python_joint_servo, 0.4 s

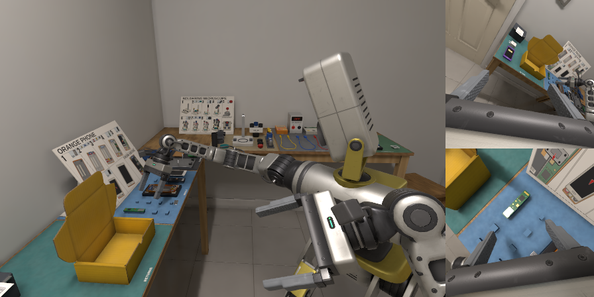R joints -30 76 56 84 -89 85 -28, 389 -597 839, 53 11 -84, 21 -98 0, 92. L joints 70 27 -26 124 -111 88 52, 427 41 1034, 56 -71 -42, -57 -70 43, 110. Torso joints 206. Camera 686 258 1322, -58 -74 -34, -78 62 -2
right.servo_j([-0.518, 1.331, 0.972, 1.462, -1.561, 1.475, -0.496])
right.gripper.move(0.092)
left.servo_j([1.216, 0.479, -0.445, 2.172, -1.930, 1.535, 0.910])
left.gripper.move(0.110)
torso.move(0.206)

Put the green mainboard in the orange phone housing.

right.servo_j([-0.754, 1.746, 0.738, 1.026, -0.972, 1.374, -1.131])
left.servo_j([1.218, 0.479, -0.446, 2.170, -1.929, 1.535, 0.909])
